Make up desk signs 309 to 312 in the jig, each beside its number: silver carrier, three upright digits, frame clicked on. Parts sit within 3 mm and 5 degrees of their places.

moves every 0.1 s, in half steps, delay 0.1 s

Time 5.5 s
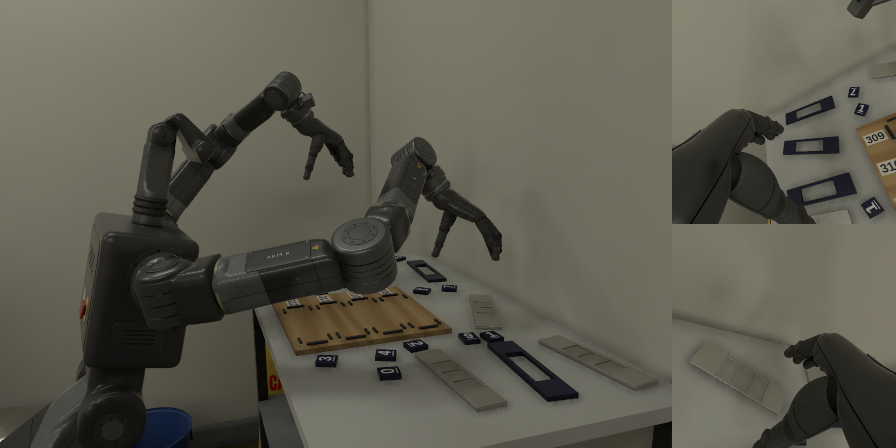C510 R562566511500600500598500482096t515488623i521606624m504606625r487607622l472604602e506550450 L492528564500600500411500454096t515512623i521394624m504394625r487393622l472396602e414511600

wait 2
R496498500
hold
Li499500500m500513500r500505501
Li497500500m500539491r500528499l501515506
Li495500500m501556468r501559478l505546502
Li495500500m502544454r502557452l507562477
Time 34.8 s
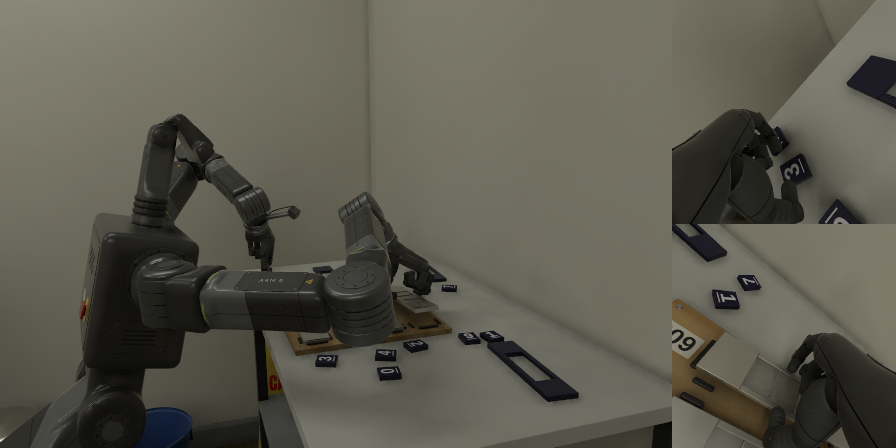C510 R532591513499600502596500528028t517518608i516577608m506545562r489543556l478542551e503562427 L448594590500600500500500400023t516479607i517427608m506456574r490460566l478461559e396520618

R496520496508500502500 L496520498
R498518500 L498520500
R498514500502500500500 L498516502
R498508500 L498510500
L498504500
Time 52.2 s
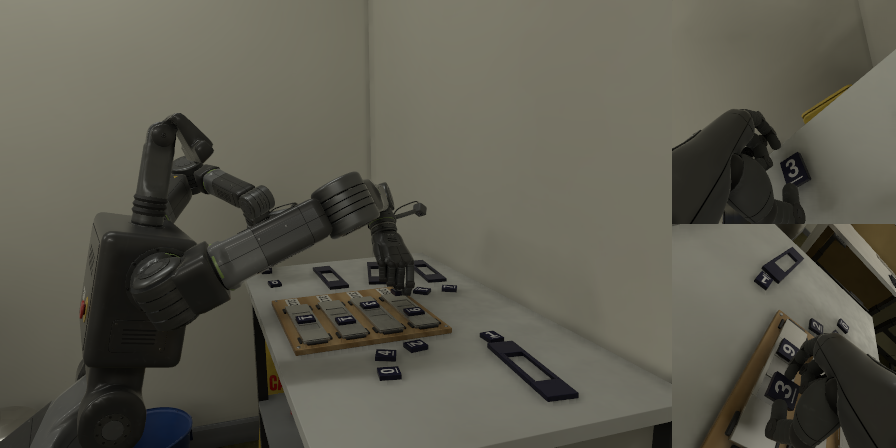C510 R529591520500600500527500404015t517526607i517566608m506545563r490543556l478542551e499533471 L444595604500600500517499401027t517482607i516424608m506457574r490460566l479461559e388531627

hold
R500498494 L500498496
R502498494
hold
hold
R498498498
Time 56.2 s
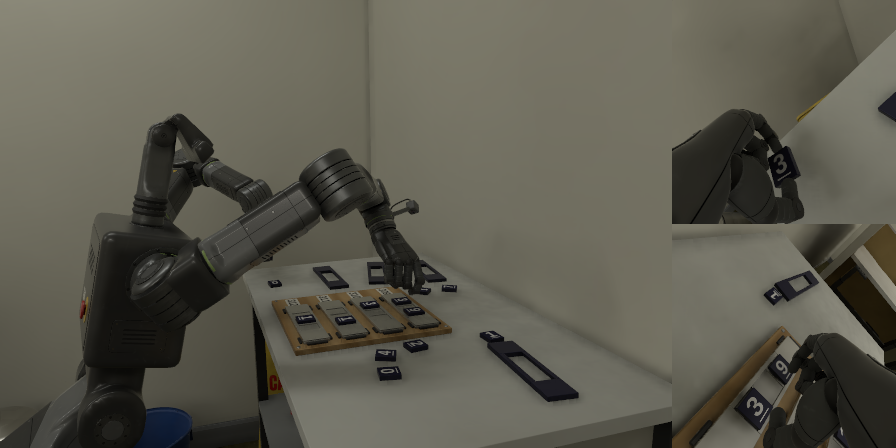C510 R530588512497600498552500414027t516518607i516576607m506544574r490541566l479540559e496523460 L447589597500600500505500400019t517477607i517431607m506455563r490458557l478459551e392523622

R502498436496438506500e498508400 L542494364500556500500e586466439
R500498436494436506500 L543498362500558500500e586474435
R500498438494438504500 L543498362498558500500e582480431
R498498438492438503500 L542500364498558500500e579488429
R498498440492438502500e480538395 L544498364498558500500e575494426
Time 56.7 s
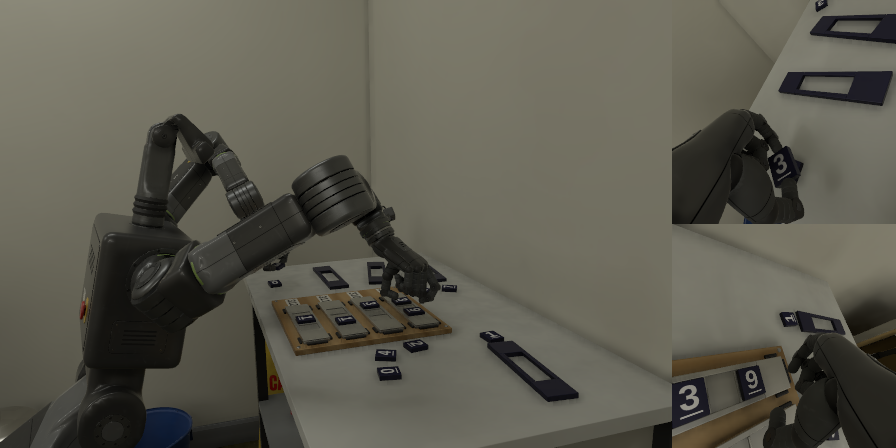C510 R530588495495599491589500454027t516518607i516576607m506544574r490541566l479540559e494525435 L458588563499600501458501409019t517477607i517431607m506455563r490458556l478458551e412515606

R498500440492436502500e483562391 L542498364498558500500e574510430
R500498438492436502500e475574390 L545498362498558500500e572516432
R498500438492438500500 L545500362498558498500e566518430
R496506442492440500500e460574407 L544502366498558498500e557516427
R495514450494448498500e461574423 L540506376498554498500
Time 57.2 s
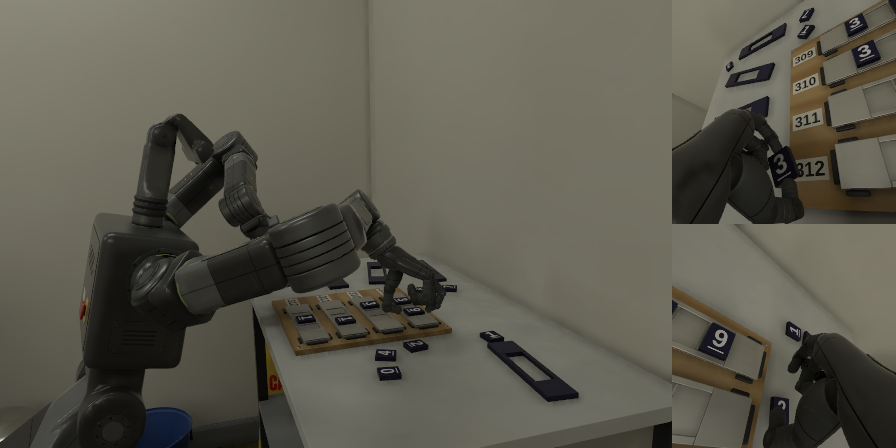C510 R531588479501599483600500508027t516518607i516576607m506544574r490541566l479540559e487538408 L469588528499600501419500441019t517477607i517431607m506455563r490458556l478458551e431516586

R498522460494458498500e464564438 L535508390498548498500
R497522476496474500500 L525510425498532498500
R497516488498486500500 L514506461498518498500
L505502488
R498500500 L500500498
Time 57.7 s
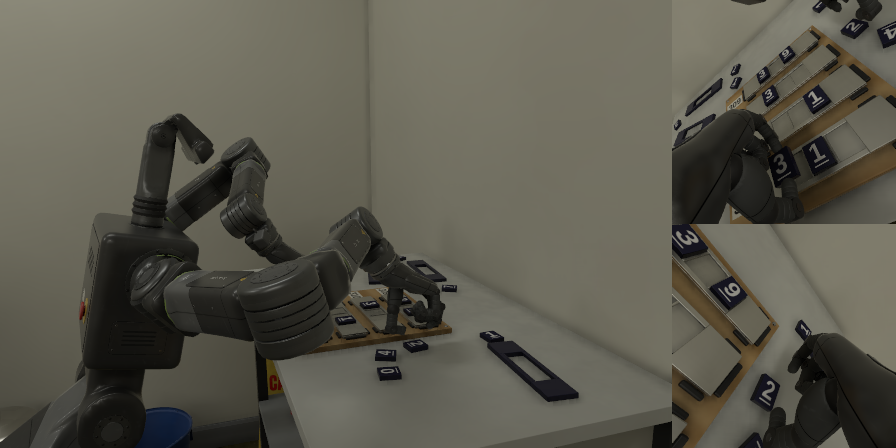C510 R531593470508598481592500538027t516518607i516576607m506544574r490541566l479540559e480551395 L476591505500600501404500472019t517477607i517431607m506455563r490458556l478458551e440520573

R498498502 L500498502498500500500
hold
hold
hold
hold
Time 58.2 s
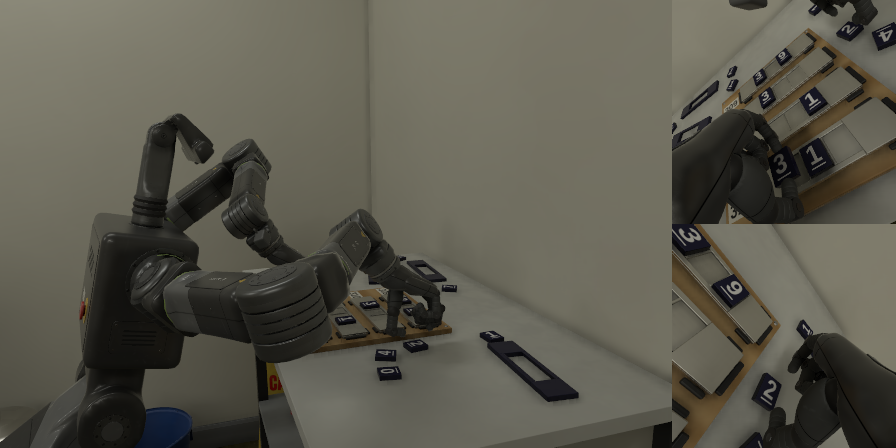C510 R531594470508598481592500539027t516518607i516576607m506544574r490541566l479540559e480552394 L477591505500600500404500473019t517477607i517431607m506455563r490458556l478458551e440520573

R496496504 L496498504
hold
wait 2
R498500500
R498514500498500500500 L496510500500502500500e514522503
R496528502 L496524500e524540505
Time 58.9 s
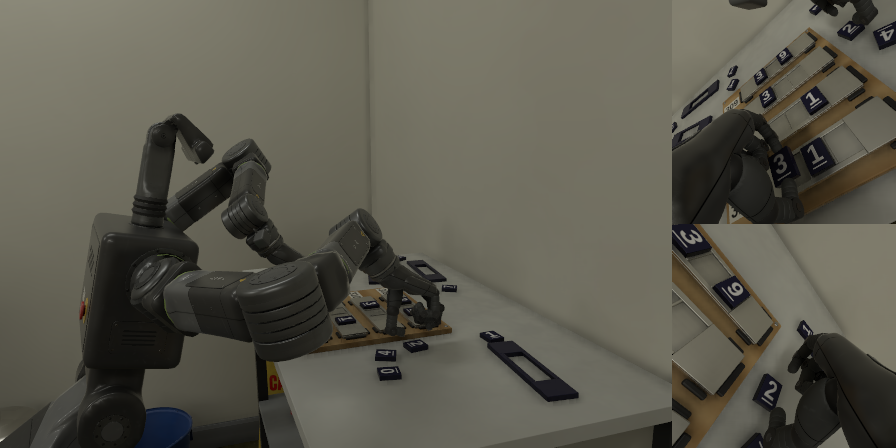C510 R531594470508598481592500539027t516518607i516576607m506544574r490541566l479540559e480551395 L477591505500600500404500473019t517477607i517431607m506455563r490458556l478458551e440520574

R496530504 L498528502500502500500e524542505
R498522502 L498520502e518532503
R498510500 Le510518501
L496500500500500498500
hold
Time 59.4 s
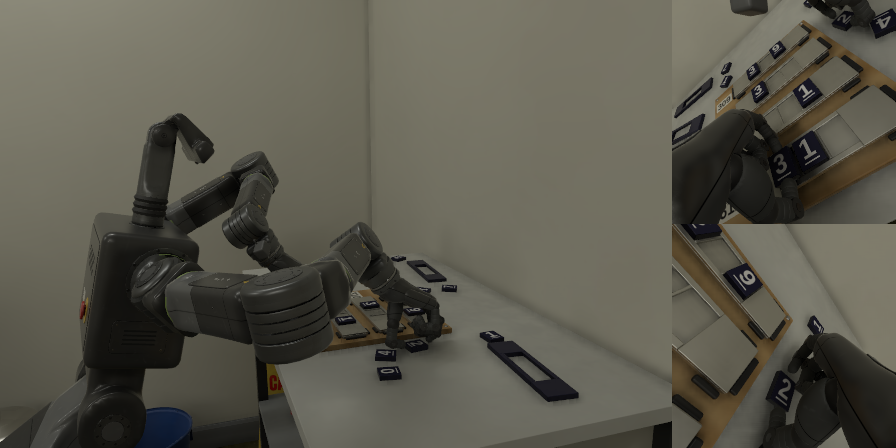C510 R531600471508598480592500539027t516518607i516576607m506544574r490541566l479540559e480553395 L476596505500600500404500474019t517477607i517431607m506455563r490458556l478458551e444528575

hold
hold
Rt500505499i500495500 Lt500494498i501506498
Lt500500499i500501500
Ri501495501 Lt500501500i500499500
Ri501495500 Lt500502500i500498500
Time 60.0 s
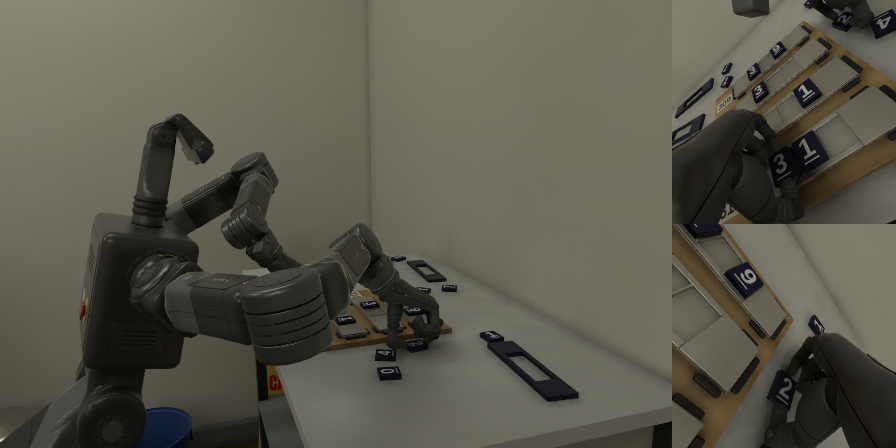C510 R531600470508598480592500539021t516522606i517572607m506544574r490541566l479540559e480553395 L477596505500600500404500474020t517477606i517430608m506455563r490458556l478458551e444528575

Ri501495500 Lt500503500i500498499
Rt500499500i500498499 Lt500503500i500498500
Rt500504499i500496498m500500497r500500498l500500499 Lt499504500i499496500m500501504r500501502l501502502
Rt501508498i501492496r500500497l500500497 Lt499502500m500500506r500502506l500501503
Rt501509497i502491496m500500497r500500497l501500497 Lm500500506l501502505
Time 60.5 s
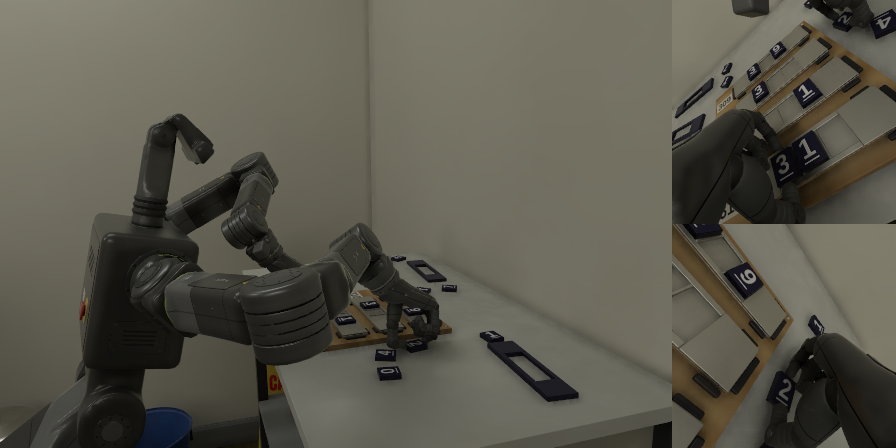C510 R531600471508598480592500539019t516522606i517569607m506544573r490541565l478540559e480553395 L477596505500600500404500474026t517482607i517426608m506456565r490458558l478459552e444528575

Rt501511497i502488496m500500497r500500497 Lm500500506l500501504
Rm500500497r500500497l501501498 Lm500501505r500500502
Rm500500497r500500497l500500498 Lr500500502l500500502
Rm500500497r500500497l500500498 L498486500m500500502r500500502
Rm500500497r500500497l500500498 L498464500r500500502l501500502
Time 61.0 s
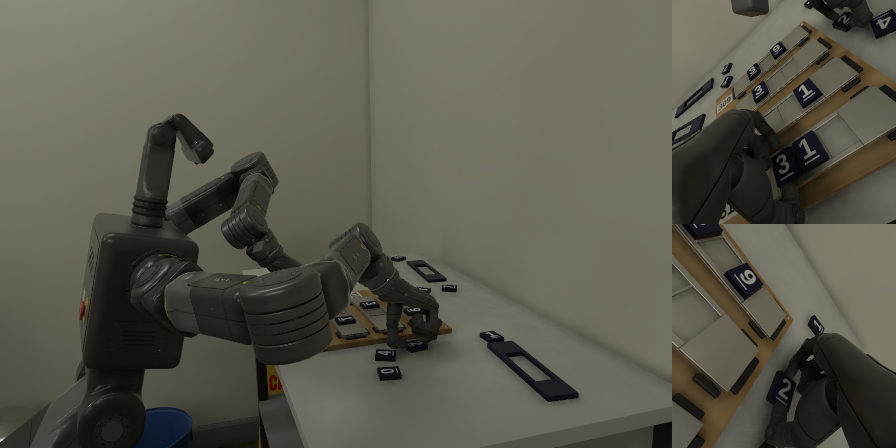C510 R531600471508598480592500539019t517523607i517569608m507544568r490540560l479540554e480553395 L476596505500600500404500474027t516483607i516425607m506457573r490460564l478460558e444528575

R498482500 L498448500r500500502
R498452502m500500497r500501498l500501498 L498446502
R498428502 L498460502
R496426502 L496478502
R496444500m500501499r499501499l500501499
